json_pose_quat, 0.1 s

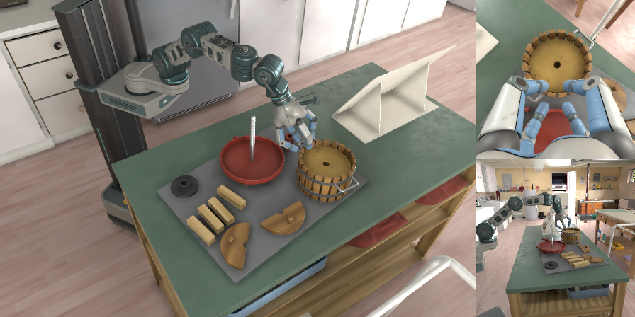R 805 -145 1030, 45 7 -89, -51 -80 -32, 44, tips 0 -31 158, 32 0 158, 0 32 158, -32 0 158. Base. Camera 1019 -1002 1832, -32 62 -71, 89 45 -1
{"arm": {"position": [0.805, -0.145, 1.030], "rotation": [0.105, -0.925, 0.298, -0.210], "gripper": 0.044, "thumb": [0.000, -0.031, 0.158], "index": [0.032, 0.000, 0.158], "middle": [0.000, 0.032, 0.158], "ring": [-0.032, 0.000, 0.158]}, "base": [0.000, 0.000, 0.000]}

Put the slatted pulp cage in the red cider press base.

{"arm": {"position": [0.805, -0.148, 1.010], "rotation": [0.105, -0.925, 0.299, -0.210], "thumb": [0.000, -0.032, 0.158], "index": [0.031, 0.000, 0.157], "middle": [0.000, 0.031, 0.157], "ring": [-0.031, 0.000, 0.157]}}
